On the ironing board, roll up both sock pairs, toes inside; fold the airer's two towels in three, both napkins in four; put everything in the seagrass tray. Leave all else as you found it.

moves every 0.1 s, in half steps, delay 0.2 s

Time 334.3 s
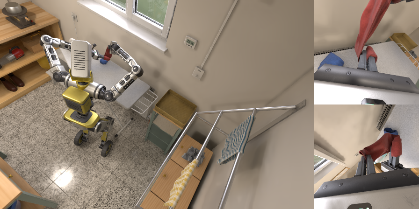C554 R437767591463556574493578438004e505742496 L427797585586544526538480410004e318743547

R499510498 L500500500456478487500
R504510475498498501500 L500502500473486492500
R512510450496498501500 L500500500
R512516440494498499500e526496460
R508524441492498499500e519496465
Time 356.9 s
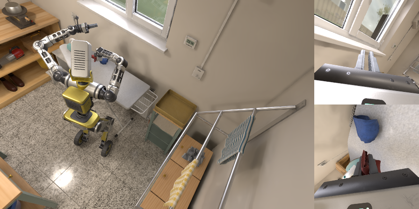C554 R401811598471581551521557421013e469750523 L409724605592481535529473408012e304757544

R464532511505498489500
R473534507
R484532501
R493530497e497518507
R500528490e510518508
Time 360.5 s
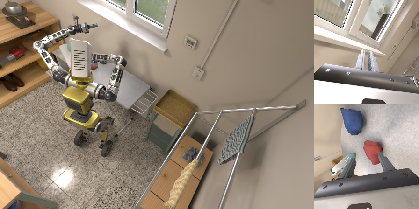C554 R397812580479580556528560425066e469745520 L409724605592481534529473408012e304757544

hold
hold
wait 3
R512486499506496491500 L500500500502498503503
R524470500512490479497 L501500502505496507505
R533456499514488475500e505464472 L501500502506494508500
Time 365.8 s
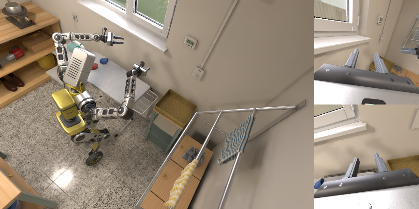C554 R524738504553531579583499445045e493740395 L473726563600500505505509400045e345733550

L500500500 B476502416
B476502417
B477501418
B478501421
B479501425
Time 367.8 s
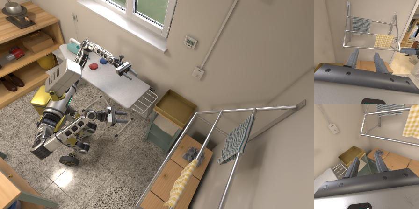C554 R497738384593531521522500402045e394740326 L501726462575500434434509425045e402734541

R498502501496498501500 L500502500496496505500
R497502502490496502500 L499504498491492509500
R497502502488494504500 L498504497490490510500
R497502502492496503500 L499504498493492507500
R500502503496498501500
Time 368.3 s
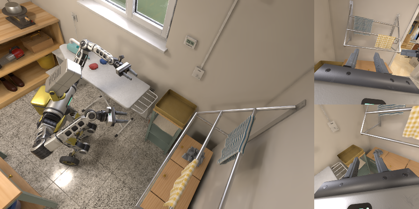C554 R497738384592533521524495403045e394740327 L501727462577500437437503423045e400731539

hold
R500500500
hold
L500500500
hold
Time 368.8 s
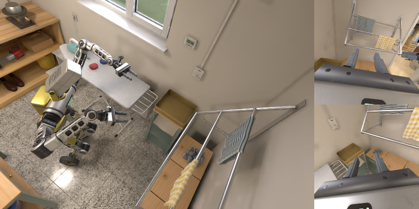C554 R497739385591534521525493404045e394739327 L501727462579501439439500421045e399729537

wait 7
Le502504503
Le503506505
L500500500500500503500e503506505
Le505508507
Le508514511
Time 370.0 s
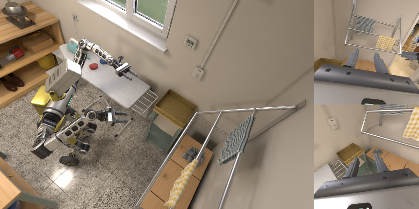C554 R497739385591534521525493404045e394739327 L501727462579501439439500421045e399729538

Le514520517
Le524534527
Le531548534
Le537558540
Le543566541
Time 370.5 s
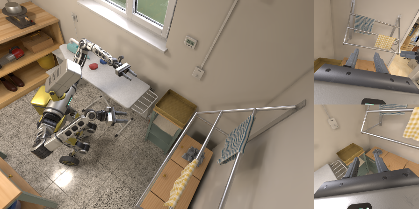C554 R497739385591534521525493404045e394740327 L500727461577502437437499423045e399730538

Le545570540
Le541566535
Le536556526
Le525540514
Le520532508
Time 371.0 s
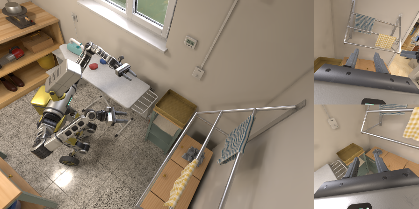C554 R497739385591534521525493404045e394739327 L501727462579502439439499421045e407741544

Le519530506
R500500503496498501500 L500502500495496503500
R496504505488494504503 L497506500489490512503
R493506505482492505500 L495508496485486518500
R493506505479492505500 L495508496484482519500
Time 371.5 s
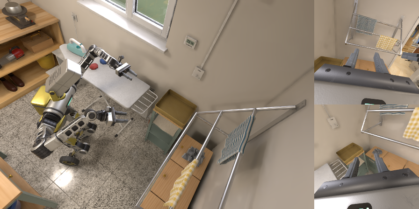C554 R496739385591535522526491404046e394739327 L501728463581502441441496419046e412749547

R493506507479492505500 L496510498482482520500
R493506507481490504500 L495512496482484520500
R493508507482490505500 L497514495482484520500
R493508507480492507503 L497514495482484520503
R491508509479492505500 L495514496482482520500
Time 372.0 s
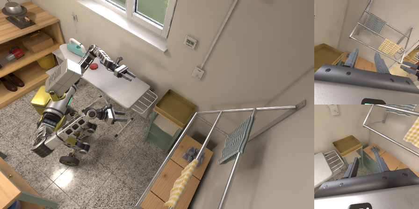C554 R495741387588543522535475410048e395738328 L500730462588509453456474414048e413747545

R491506509481490504500 L492514496482482520500
R490508507482490505500 L491512494482484520500
R492508506480492507500 L494514495482484520500
R491508509479492505500e501486512 L495516496482484520500
R491508509481492504500e500488510 L494516495482484520500
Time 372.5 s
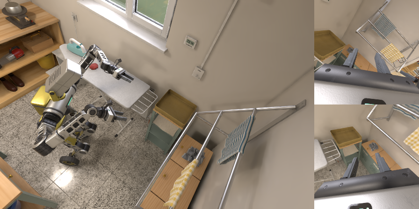C554 R492743389583551521544461419051e396737330 L498734460592518465476453415051e415744541

R491508509481490504500e502490510 L491514494480482521500
R491508509479490505503 L491514494480482521503
R491506509480492507500 L493516493482482520500
R490508507482492505500 L494516495481482518500
R492508506481490504500 L492516496481482518500
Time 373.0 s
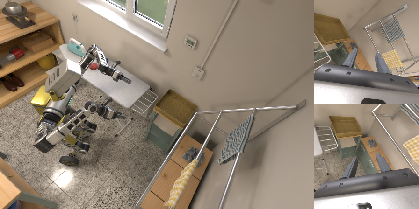C554 R490745391580558517552449431054e397734333 L496738459592530475500436423054e416740537

R491508509479490505500 L491516494482484520500
R491508509480492507500 L491514494481484518500
R491508509482492505503 L491516494481482518500
R492506506481492504500 L491516494479482519503
R492506506481490504500 L493514493482482520500
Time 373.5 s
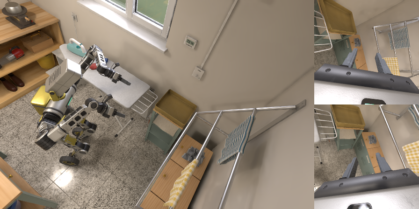C554 R488747393575565512560440446054e398732336 L494742457589542483523426437054e418737532

R492506506479490505500 L492514496482482520500
R492508506480492507500 L491514494481482518500
R492506506482492505500 L491514494481482518500e500488483
R493506507481492504500 L491514494482482520500
R493506505479490505500 L491512494484482519500
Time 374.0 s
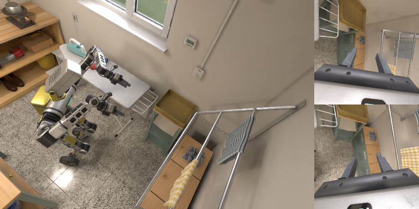C554 R485749394572569506566435463057e399730339 L492746456583555490546422457057e420735527

R493506505479490505503 L491514494484482519503
R493506505482492505500 L491512494481482518500
R493504505482492505500 L492512496482482520500
R493504505479492505500 L492510496484482519500
R495504503479492505500e500488517 L494510495485482518500
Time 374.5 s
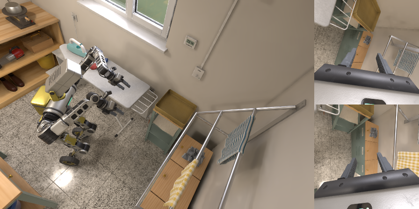C554 R484750396569573499571433480060e400729343 L489749454574567493564426479060e421733522

R496502501485494503500 L495508496490486514500
R497500500494496502500 L497504500495494506500
hold
hold
hold
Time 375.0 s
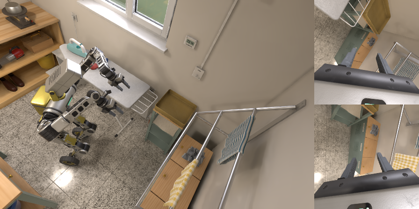C554 R482751396567574494574433493060e401727346 L488751454567574494574433493060e423732519

R500496500 L500496500
R500486500e500486500 L500486500e500484497
R501472502e500468500 L500470500e502468499
R500458500e500456500 L500456500e502456499
R500448500e500454503 L500448500e500454497
R500446500e500456503 L500446500e499454496
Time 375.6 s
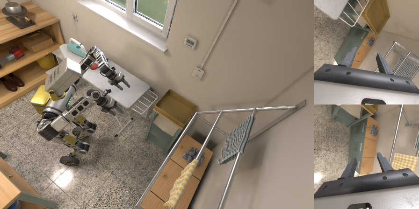C554 R483747396567574494574433493060e401723346 L488748454567574494574433493060e423729519

R500452500e501458502 L499452498e499456498
R500458500e500458500 L500458500e500458500
R500460500e500458500 L500460500e500458500
R500460500e500458500 L500460500e500458500
R500458500e500458500 L500458500e500458500
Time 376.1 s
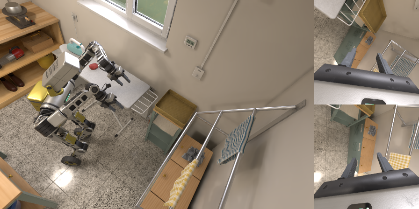C554 R483734396567574494574433493060e401712346 L488735454567574494574433493060e423717519

R500458500e500458500 L500458500e502458499
R500460500e500458500 L500460500e502458499
R500460500e500458500 L500460500e500458500
R500466500e500460497 L500466500e501460502
R500476500e502468496 L500476500e502468503
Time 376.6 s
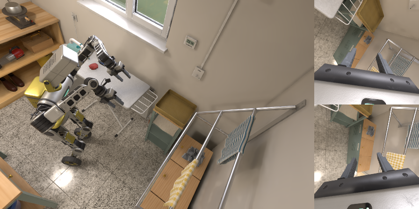C554 R482723396567574494574433493060e401700346 L488723454567574494574433493060e423706519

Le501484502
hold
hold
hold
hold
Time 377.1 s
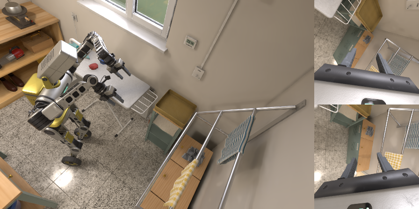C554 R483719396567574494574433493060e401694346 L488719454567574494574433493060e423700520

B501500498
B506500490
B515500477
R502502496 L503502498 B525499461
L507504495 B534498448
R504502495 B541498438
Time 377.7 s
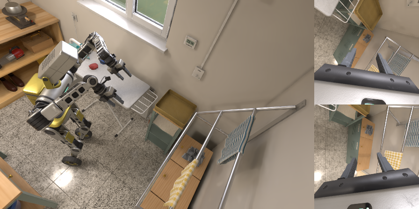C554 R483718393567574492574433491060e401694344 L490718450567574492573433491060e428700517

L502500496 B545498431
B547497426
R499500498 B547496425
R498500497500502500500 L498500497 B545497429
B541497435
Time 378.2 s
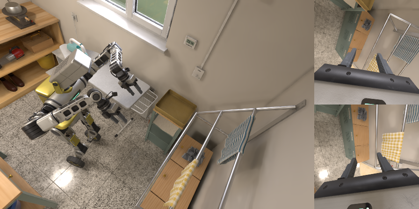C554 R491718360563574477570433474060e399694332 L512719414563574477570433474060e466700494

R500498503 B535498444
B528499456
B519500470
R499498506 L499498506 B509500486
R500498507500498500500 L500498507500500500500 B506500497
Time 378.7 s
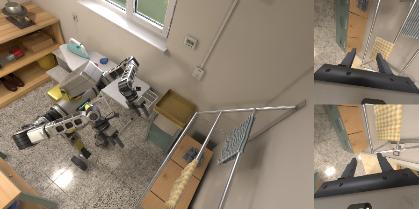C554 R491719327555574463562433459060e395694322 L523719375556574464562433459060e496700465

B513500501
B525500500
B538500500
R505504494 B549500500
L502500499 B557500500
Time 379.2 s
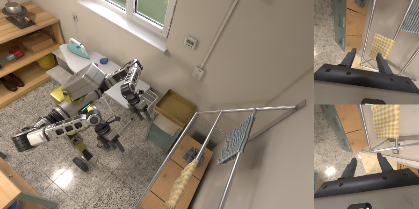C554 R494718322555574462561433458060e399694318 L527718370555574462561433458060e503700458

B563500500
B566500500
B566500500
B564500500
B559500500
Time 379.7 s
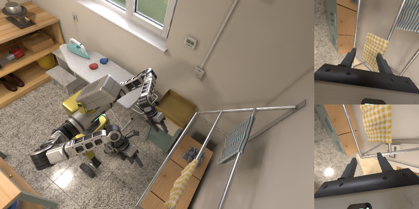C554 R519718304555574462561433458060e424694301 L552718352555574462561433458060e528700441

B552500500
B543500500
B533500500
B520500500
B508500500
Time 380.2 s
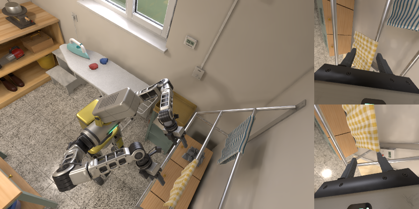C554 R545719287555575462561433457060e448694283 L577719335555574462561433458060e553700424

hold
hold
hold
hold
hold
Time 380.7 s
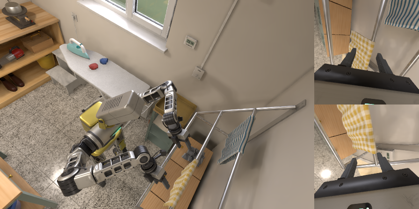C554 R548718285555574462561433458060e453694281 L581718332555574462561433458060e557700421

hold
R504502495 L504502495
R511508488 L511508488
R518512480 L518514480
R522516475 L523516477
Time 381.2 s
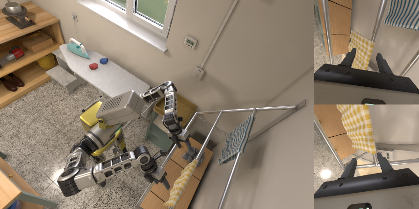C554 R549719284555574462561433458060e453694280 L582719331555574462561433458060e557700421

R525520470 L528518473
R529524468 L531522471
R533528467 L531528468
R533530467500498500497 L534530469500500500497
R534532469 L535532470
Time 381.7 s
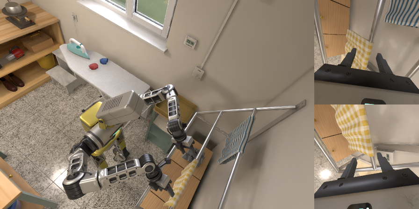C554 R556724277555575462561433457060e457697278 L589724324555574462561433458060e559702415

R533534470499500498496 L534534472500500500496
R532534473 L530534474
R530532477500500500496 L528532478499500498496
R525530480 L525530480
R522528482500500500495 L523528484500500500495
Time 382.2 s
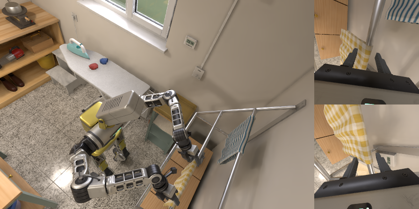C554 R564733269555574462561433458049e463702276 L597733317555575463561433457049e562707408

R518522487 L516522489
R513516491 L511516492
L507508495
hold
hold
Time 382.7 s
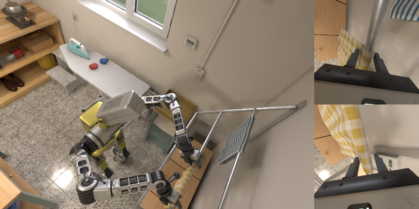C554 R569739265555575462562433458044e468706275 L602739314555574462561433457044e563710405

hold
R500500500
hold
hold
hold
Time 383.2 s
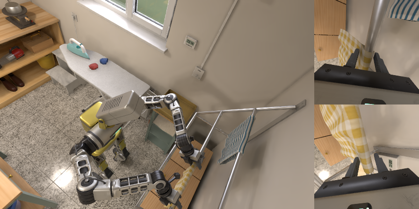C554 R569739265555575462561433458044e468706275 L602739313555574462561433457044e564711405

hold
hold
hold
hold
hold
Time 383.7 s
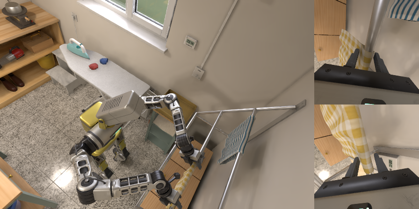C554 R569739265555575462561433458044e468706275 L602739313555574462561433457044e564711405

hold
hold
hold
hold
hold
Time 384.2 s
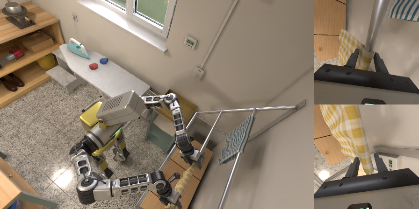C554 R569739265555575462561433458044e468706275 L602739313555574462561433458044e564711405

hold
hold
hold
hold
hold
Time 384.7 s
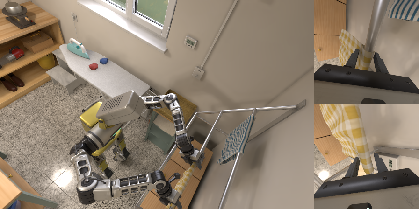C554 R569739265555575462561433458044e468706275 L602739313555574462561433458044e564711405

hold
R500500500500500500497 L500500500500500500497
hold
L500500500500500500497
R500500500500500500497
L500500500498500501497
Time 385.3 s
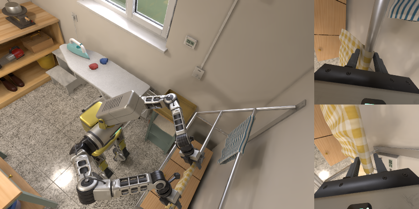C554 R569739265555575462561433458041e468706275 L602739313555574462561433458041e564711405

R500500500500500500497
L500500500500500500497
R500500500500500500497
L500500500500500500497
R500500500500500500497
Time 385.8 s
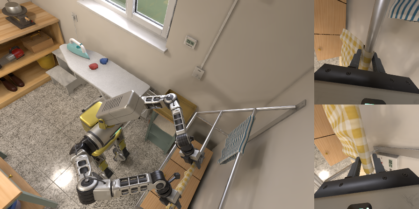C554 R569739265555575462561433458035e468706275 L602739313555574462561433458032e564711405

L500500500500500500497
R500500500500500500497
L500500500500500500497
R500500500500500500497
hold
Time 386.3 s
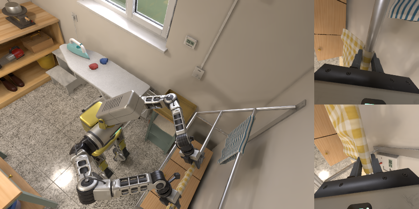C554 R569738265555574462561433458026e468706275 L602739313555574462561433458026e564711405

hold
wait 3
R497498502 L498496501
R495496503 L495494503
R493492505 L493490505
R490488507e491488504 L491488504
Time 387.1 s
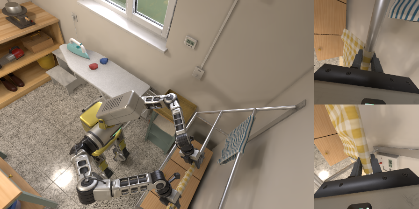C554 R569738265555574462561433458025e468706275 L602739314555575462561433458024e564711405

R489486508 L489486505
R490488507 L490486507
R492490506 L492486506
R492490506 L492488506
R492490506 L493488505
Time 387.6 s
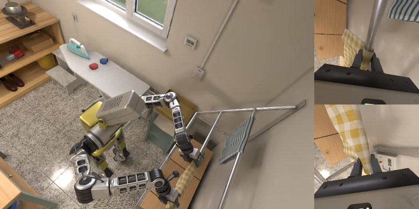C554 R567736266555574462561433458025e466704276 L600736315555574462561433458024e563709406

R492492506 L493490505
R495494506 L495492503
R495494506 L495492503
R493494505 L495492503
R493494505 L495492503
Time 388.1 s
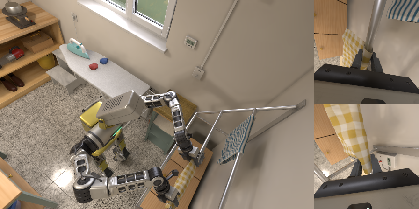C554 R566734267555574462561433458025e465703276 L599734316555575462562433458025e563708407

R495494503500500500497 L497494502502500499497
R497496502 L497496502
R497496502500500500497 L497496502500500500497
R497494502 L497496502
R497496502500500500497 L497496502500500500497
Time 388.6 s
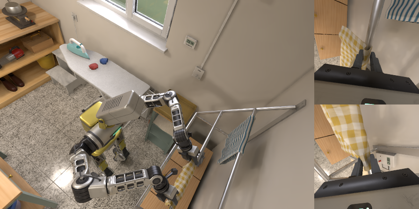C554 R565732268555574462561433458019e464702276 L597732317555575463561433457018e562707407

R496494501 L497496502
R494494502500500500497 L495494503500500500497
R495494503 L495494503
R498496504500500500497 L497498502500500500497
hold
